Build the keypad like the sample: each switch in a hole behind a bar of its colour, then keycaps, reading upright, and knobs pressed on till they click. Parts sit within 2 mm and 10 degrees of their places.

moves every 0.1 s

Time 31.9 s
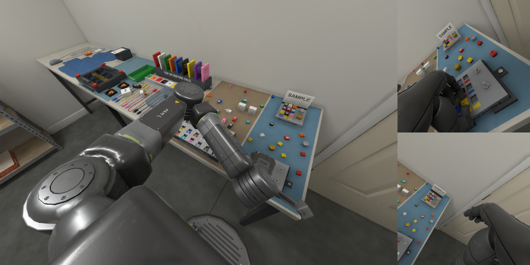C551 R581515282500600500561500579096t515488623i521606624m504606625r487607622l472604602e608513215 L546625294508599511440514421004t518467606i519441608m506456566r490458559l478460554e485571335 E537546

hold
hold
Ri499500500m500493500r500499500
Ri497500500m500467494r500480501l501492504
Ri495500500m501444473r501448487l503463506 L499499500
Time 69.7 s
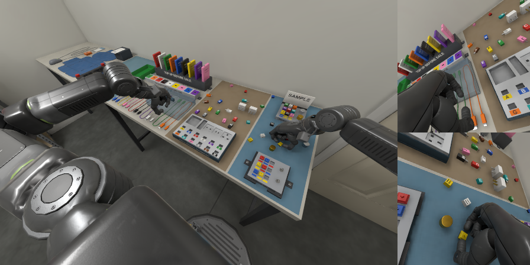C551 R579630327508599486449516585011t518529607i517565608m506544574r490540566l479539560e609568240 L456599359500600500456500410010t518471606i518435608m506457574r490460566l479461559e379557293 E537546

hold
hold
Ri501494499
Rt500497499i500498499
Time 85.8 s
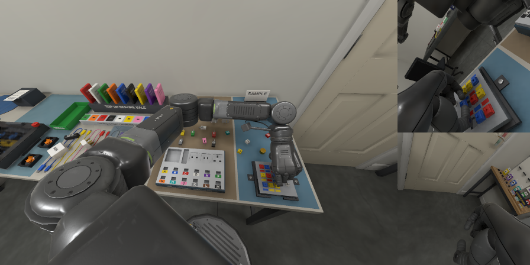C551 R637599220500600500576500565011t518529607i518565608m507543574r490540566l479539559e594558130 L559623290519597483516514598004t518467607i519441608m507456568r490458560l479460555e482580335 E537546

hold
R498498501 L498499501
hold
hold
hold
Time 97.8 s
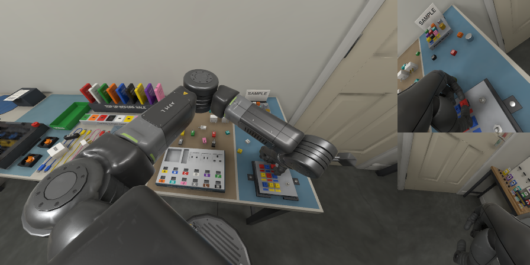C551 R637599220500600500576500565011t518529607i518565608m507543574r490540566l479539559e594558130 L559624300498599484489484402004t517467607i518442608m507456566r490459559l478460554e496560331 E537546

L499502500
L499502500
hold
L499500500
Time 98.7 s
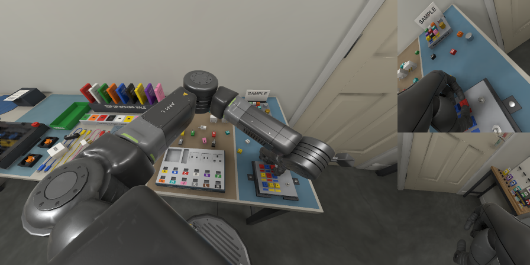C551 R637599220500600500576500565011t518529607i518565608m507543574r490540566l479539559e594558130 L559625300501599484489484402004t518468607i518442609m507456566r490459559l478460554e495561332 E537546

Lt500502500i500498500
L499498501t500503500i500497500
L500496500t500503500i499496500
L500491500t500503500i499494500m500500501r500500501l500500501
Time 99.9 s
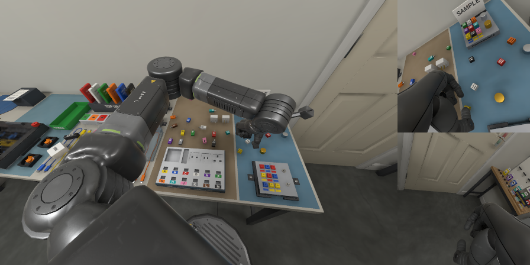C551 R637599220500600500576500565011t518529607i518565608m507543574r490540566l479539559e594558130 L539612323505598482514481403011t518472607i518435608m506456574r490459565l478461559e470554341 E537546

L454492553499483500500r500501501e445496506
L453493554499483500500e447497502
L453494554498483500500e450498499
L454495553498483500500e456499496
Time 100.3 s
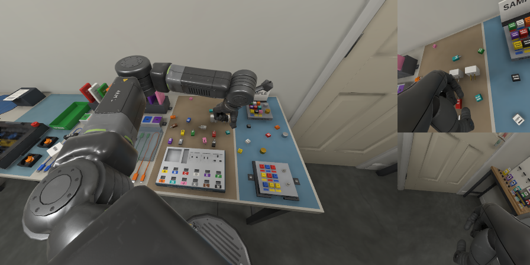C551 R637599220500600500576500565011t518529607i518565608m507543574r490540566l479539559e594558129 L522609345510598482537479409011t518472607i518435608m506456574r490460566l478461559e448552343 E537546

L453495554499483501500e459500494
L453495554499483500500e464500493
L453496554499483500500e469500493
L453497554499483500500e476500494
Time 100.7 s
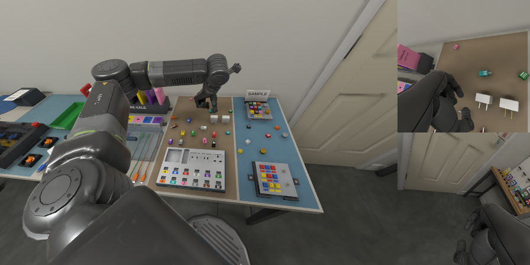C551 R637599220500600500576500565011t518529607i518565608m507543574r490540566l479539559e594558130 L504608366514597482557477421011t518472607i518435608m506456574r490460566l478461559e434553340 E537546

L454497553499483500500e480499494
L456498551499484500500
L461498545499486500500
L469498535500489500500
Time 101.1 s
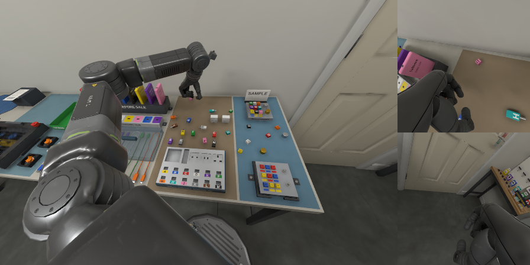C551 R637599220500600500576500565011t518529607i518565608m507543574r490540566l479539559e594558129 L486607387518597483573475436011t518472607i518435608m506456574r490460566l478461559e428553339 E537546

L479498523500492500500
L489499512
hold
L501500500501500500500
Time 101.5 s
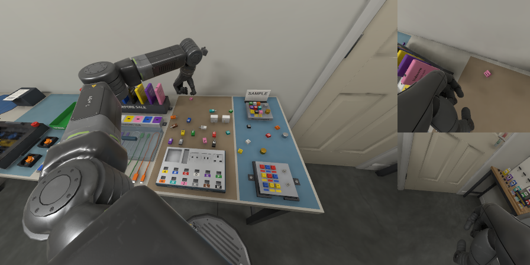C551 R637599220500600500576500565011t518529607i518565608m507543574r490540566l479539559e594558129 L481607393520597484577475442011t518472607i518435608m506456574r490460566l478461559e427553338 E537546

hold
L500499500
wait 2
Lt500502504i499496506
Lt500513513i497484515
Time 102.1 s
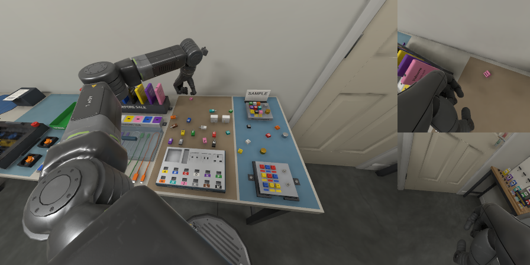C551 R637599220500600500576500565011t518529607i518565608m507543574r490540566l479539559e594558129 L481606393520597485577475441011t518472607i517435608m506456574r490460566l478461559e427553338 E537546

Lt501526518i497469517
Lt499535512i499465509
Lt499529504
Lt497516499
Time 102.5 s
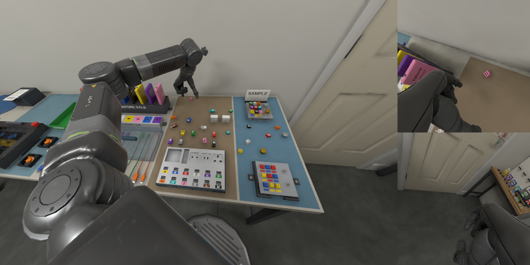C551 R637599220500600500576500565011t518529607i518565608m507543574r490540566l479539559e594558129 L481606393520597485577475441058t517501625i514400625m506456574r490460566l478461559e427553338 E537546

Lt498507498
hold
hold
hold
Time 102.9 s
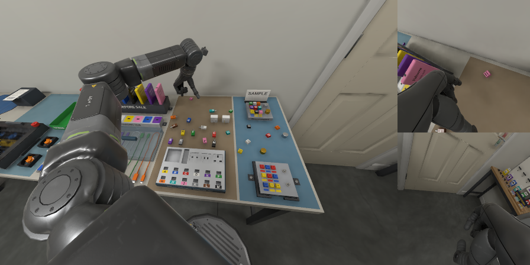C551 R637599220500600500576500565011t518529607i518565608m507543574r490540566l479539559e594558129 L481606393520597485577475441072t515513622i515395624m506456574r490460566l478461559e427553338 E537546

hold
L500500501500502500500t500493502i500507502
L500500502500504500500t500488502i500513502
L500500503501505501500t500485502i500516501
L500499503501507501500i500512500
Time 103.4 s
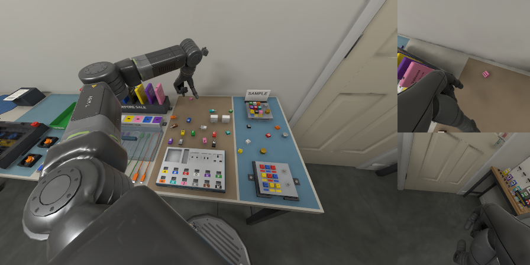C551 R637599220500600500576500565011t518529607i518565608m507543574r490540566l479539559e594558129 L481607394519597484575475439060t515505624i515405626m506456574r490460566l478461559e427553338 E537546

L500500504501510501500i500509499
L500500506502513501500i500511500
L499500508502515502500t500512498i500512500
L500500509502518502500t500512499i500512500
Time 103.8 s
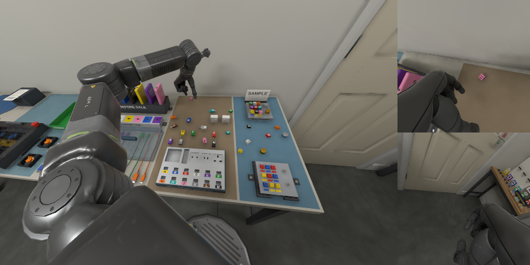C551 R637599220500600500576500565011t518529607i518565608m507543574r490540566l479539559e594558129 L481607396514598484564479426045t515498625i515421625m506456574r490460566l478461559e426553338 E537546

L500501511503520502500t500510499i500512500
L500501511504522501500t500502500e492499497
L500501511504523501500t500494501i500503499m500500499r500500499e492498497
L500501511504523501500t500498500i500502500m501500500r500500501
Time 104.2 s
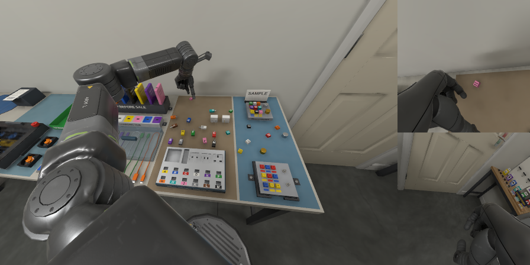C551 R637599220500600500576500565011t518529607i518565608m507543574r490540566l479539559e594558129 L481607400507599485540483410048t515507625i515432625m506456574r490460566l478461559e424553337 E537546

L499502512504523501500t500494500i500504500
L499502511504523501500t500492499i500503500r500500501
L500502511504524501500t500491499i500503500
L500502511504523500500t500490499m499500500
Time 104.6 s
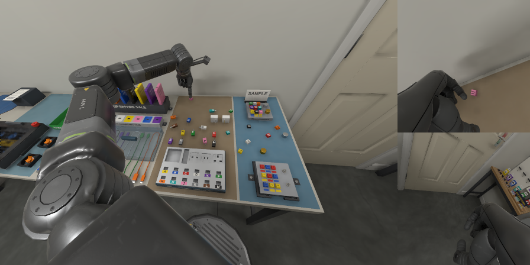C551 R637599220500600500576500565011t518529607i518565608m507543574r490540566l479539559e594558129 L481609405501599489509489401037t515497625i516434625m507456574r490460566l478461559e421554336 E537546

L500503511504523499500t500489500
L499504511504523499500t500487500
L499504511504522499500t500486500
L499503511504522499500t500487500
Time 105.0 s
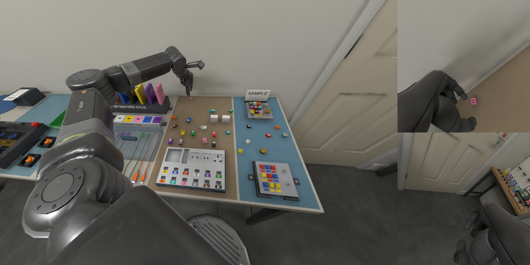C551 R637599220500600500576500565011t518529607i518565608m507543574r490540566l479539559e594558129 L481610410499600494477494403023t515483624i516435625m506456574r490460566l479461559e418556335 E537546

L499504509504520499500t500488500
L499504509503518499500t500499500i500504499r500500499
L499505507502515499500t500498499i500507498m500500497r500500497l500500498e500500500
L500504506502513499500t500497500i499500500m501500500r500500499l500500501
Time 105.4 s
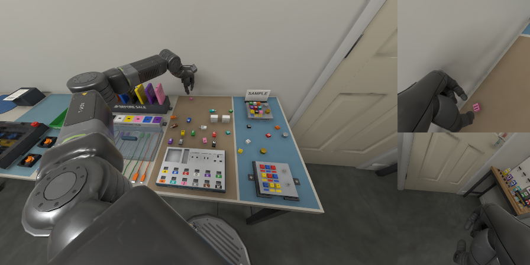C551 R637599220500600500576500565011t518529607i518565608m507543574r490540566l479539559e594558129 L480612413499600498455497411013t515475624i516437625m506456574r490460566l478461559e418557335 E537546

L500504504502509499500t500495500i500501500l501500500
L499505503501506499500t500494499i500501500m500500499r500499498l501500499
L500506501501504500500t500499500i500498500m499500501r500500501l501500500
L500506501500503500500l500500501
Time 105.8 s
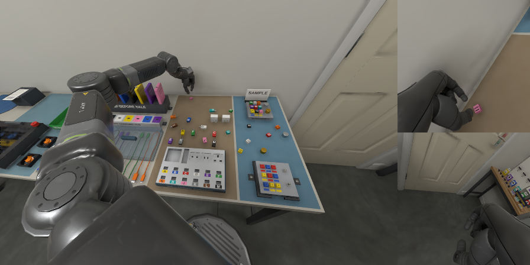C551 R637598220500600500576500565011t518529607i518565608m507543574r490540566l479539559e594558129 L480614415500600500445500417007t515470624i516439625m506456573r490460564l479461558e418558334 E537546

Lm500500502r500500502
hold
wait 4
L500500499
hold
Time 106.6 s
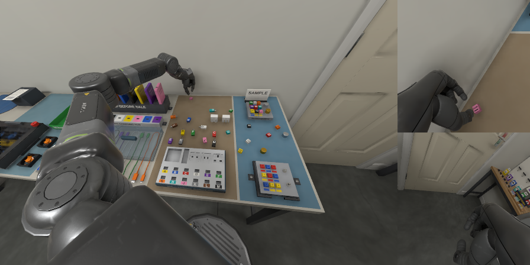C551 R637598220500600500576500565011t518529607i518565608m507543574r490540566l479539559e594558129 L480615415500600500443500418010t515471624i515436625m506456575r490460566l479461560e418558335 E537546

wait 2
L500497500
hold
L500507500
L500520499
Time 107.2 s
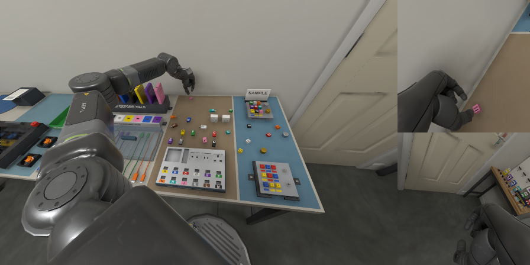C551 R637598220500600500576500565011t518529607i518565608m507543574r490540566l479539559e594558129 L480616415500600500443500418010t515471624i515436625m506456575r490460566l479461560e418558335 E537546

L500525499
L500519500
L500512500
L500508500
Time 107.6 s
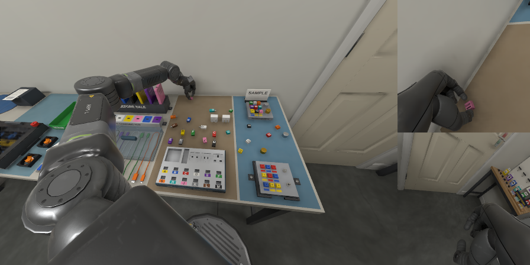C551 R637598220500600500576500565011t518529607i518565608m507543574r490540566l479539559e594558129 L480624415500600500443499418010t515471624i515436625m506456575r490460566l479461560e419561335 E537546

L500504500
hold
hold
Lt500497500i500501500
Lt500495500i500503500
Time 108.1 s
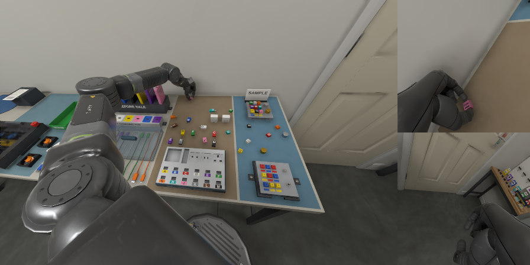C551 R637598220500600500576500565011t518529607i518565608m507543574r490540566l479539559e594558129 L480625415500600500443500418009t515470624i516436625m506456575r490460566l479461560e420562335 E537546

hold
Lt500496500i500503500
Lt500496500i500503500
Lt500498499i500501499
Lt500496499i500504499m500500497r500500497l500500498
Lt500496498
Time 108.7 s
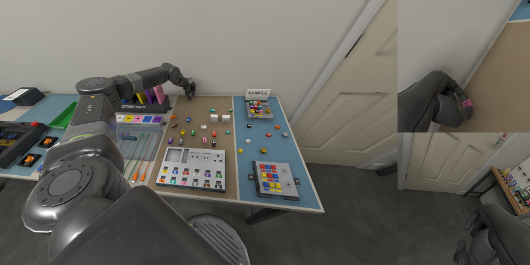C551 R637598220500600500576500565011t518529607i518565608m507543574r490540566l479539559e594558129 L480625415500600500443500418004t515466624i515438625m506456574r490460566l479461559e420562335 E537546

Lt500495499i501505499m500500497r500500497l501500497
Lm500500497r500500497l501499497
Lm500500497r500500497
Lm500500497l500500498
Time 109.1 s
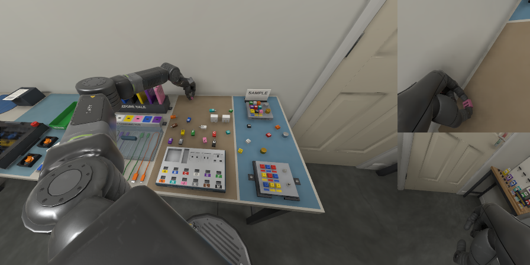C551 R637598220500600500576500565011t518529607i518565608m507543574r490540566l479539559e594558129 L480625415500600500443500418003t515466624i516439625m507456570r490460561l479460556e420562335 E537546

Lm500500497r500499498l500500498
hold
L500498500
hold
L500494499
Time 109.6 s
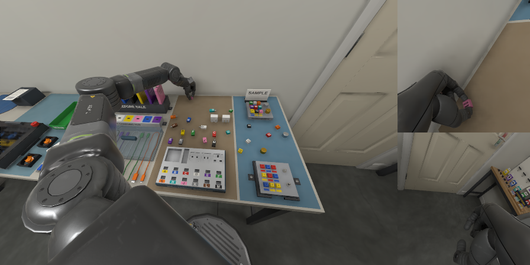C551 R637598220500600500576500565011t518529607i518565608m507543574r490540566l479539559e594558129 L480625415500600500443500418003t515466624i516439625m507456567r490459560l479460554e420562335 E537546

L501490498
L506484490500499500500
L513479477500498500500
L522478462500496500500
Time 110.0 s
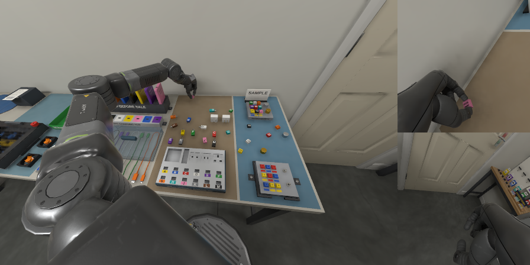C551 R637598220500600500576500565011t518529607i518565608m507543574r490540566l479539559e594558129 L484618409500600500445500416003t515466624i516439625m507456567r490459560l479460554e417560334 E537546

L530479449500495500500e487489493
L535483441500494500500
L537485438500493500500
L537489437499493500500
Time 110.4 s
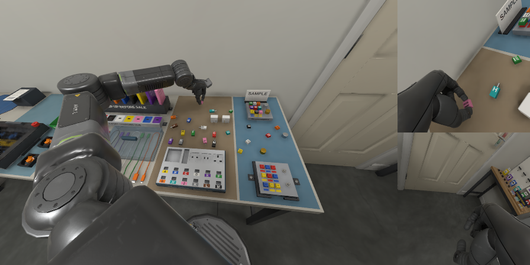C551 R637599220500600500576500565011t518529607i518565608m507543574r490540566l479539559e594558130 L496613389500600501452500413003t515466624i516439625m507456567r490459560l479460554e413557332 E537546

L538490438499494500500
L538491437499494500500e521496511
L538493436499493500500e529495514
L538494436499493500500e539495517
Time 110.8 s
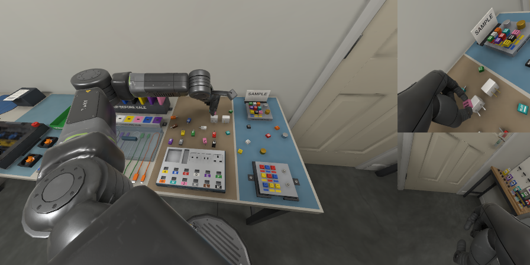C551 R637599220500600500576500565011t518529607i518565608m507543574r490540566l479539559e594558130 L512610361500600501461501408003t515466624i516439625m507456567r490459560l479460554e421556336 E537546

L537495438499493500500e548497517
L537497437499493500500t501495499m500500499r500499499l500499500e555498517
L538496437499493500500e565498514
L537498437499494500500e572500509
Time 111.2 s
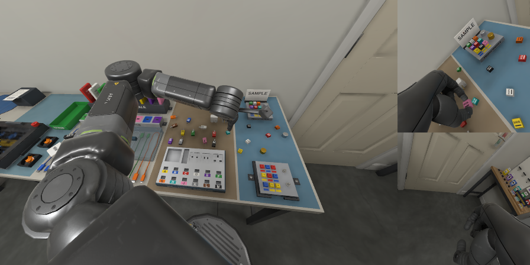C551 R637599220500600500576500565011t518529607i518565608m507543574r490540566l479539559e594558129 L527608335500600500470500405003t515466624i516439625m507456566r490458559l478459554e442555342 E537546

L537497438500494500500e578499502
L537499437499493500500e583486494
L537501436499493500500e587470483
L537502437500493500500e586459471
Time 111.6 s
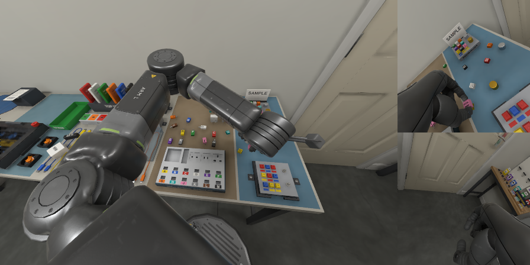C551 R637599220500600500576500565011t518529607i518565608m507543574r490540566l479539559e594558129 L541608310500600500478500402003t515466624i516439625m507456566r490458559l478459554e475549340 E537546

L536503437500493500500e581471463
L533505442499494500500e570484459
R498499501 L528508449499495500500e557498462
L521509462500496500500e541509471
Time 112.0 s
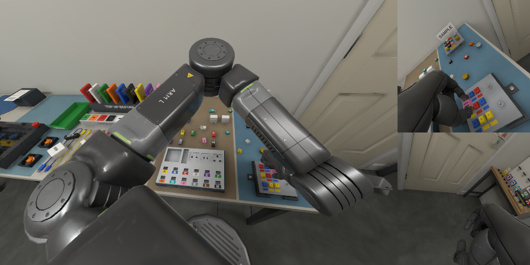C550 R637599221500600500576500565011t518529607i518565608m507543574r490540566l479539559e594558130 L554611288500600501486501401003t515466624i516439625m507456566r490458559l478459554e503542325 E537546

L514511474e527522482
L508510485499499500500e515526491
L504510494499499499500e507523496
L500507499e502514499
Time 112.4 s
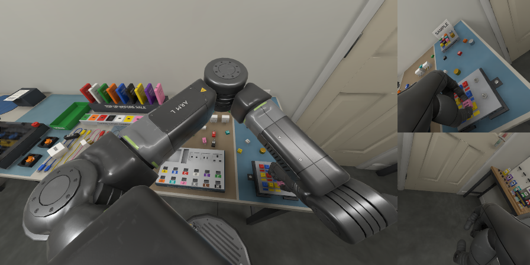C551 R636599221500600500576500565011t518529607i518565608m507543574r490540566l479539559e594558130 L557614283499600500489500401003t515466624i516439625m507456566r490458559l478459554e510550320 E537546

Le501507500
hold
hold
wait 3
L499499501
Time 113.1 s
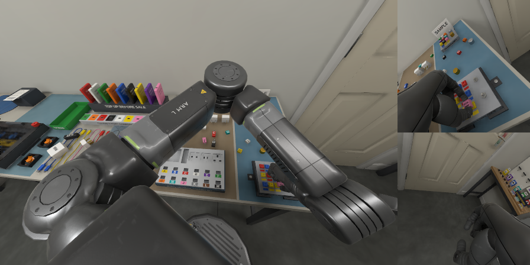C551 R637599220500600500576500565011t518529607i518565608m507543574r490540566l479539559e594558130 L557615282500600500489500401003t515466624i516439625m507456566r490458559l478459554e510552320 E537546

hold
L499499501
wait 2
L499500501e500505500
L499501502500501500500e499509501
L499503502e499512501
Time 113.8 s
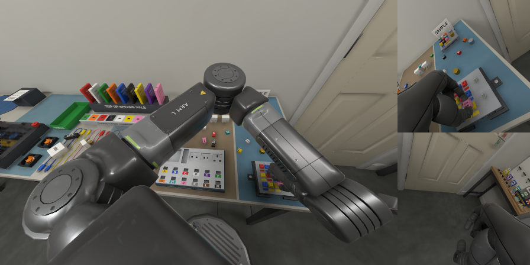C551 R637599221500600500576500565011t518529607i518565608m507543574r490540566l479539559e594558130 L557616283500600500488500401003t515466624i516439625m507456566r490458559l478459554e510553321 E537546

L499504501e500512500
L499504500e501509499
L499504500
L499503500
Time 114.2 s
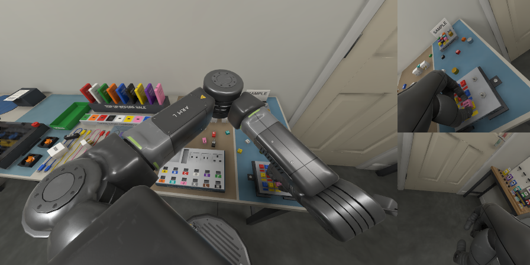C551 R637599221500600500576500565011t518529607i518565608m507543574r490540566l479539559e594558130 L557617283500600500488500401003t515466624i516439625m507456566r490458559l478459554e509557321 E537546

L499502500
hold
hold
hold
L499500501t501497499i500502499
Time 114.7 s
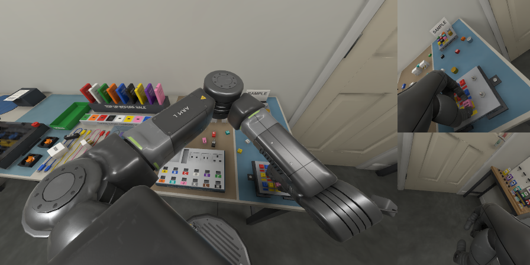C551 R637599221500600500576500565011t518529607i518565608m507543574r490540566l479539559e594558130 L557618283500600500488500401003t515466624i516439625m507456566r490458559l478459554e509557321 E537546

L499501501t500501500i500501500
Li500499500
Lt500502500i500498500
L499498501t500502500i500497500
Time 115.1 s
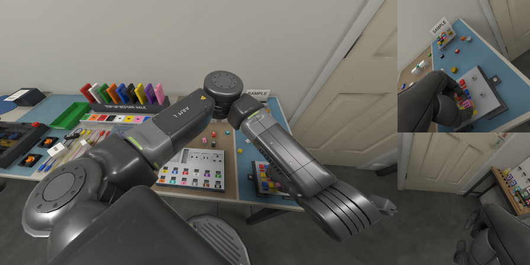C551 R637599221500600500576500565011t518529607i518565608m507543574r490540566l479539559e594558130 L557619283500600500488500401006t515467625i516438625m507456566r490458559l478459554e509558321 E537546

L499497501t500502500
L500492501t500503500i500499500m500500502r500501502l500500501
L500488503r500501504l500500502
L501482511500497500500r500501505e497478502
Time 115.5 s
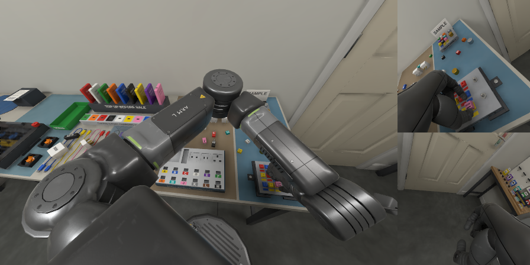C551 R637599221500600500576500565011t518529607i518565608m507543574r490540566l479539559e594558130 L557617283500600500488500401009t515470625i516435625m507456567r490459560l478459554e509556322 E537546

L503480523500494500500m500500502r500501505e494463502
L508484542500490500500i499500500m500500502l500500502e488454504
L511491557500486500500e484465507
L513497565500484500500m500500502
